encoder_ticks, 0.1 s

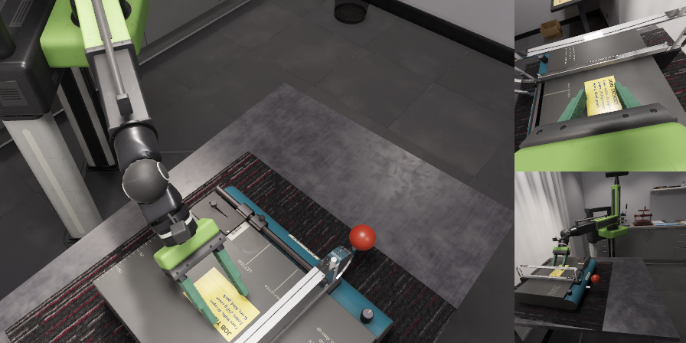R joints 72 194 22 -50 -32, 389 -815 120, 47 -53 -71, -75 -66 0, 63. Torso joints 701. Camera 439 -1163 909, 2 63 -77, 100 -4 -1
2869,194,2300,1483,1683,63,701

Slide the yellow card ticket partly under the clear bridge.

2880,168,2312,1483,1668,41,700
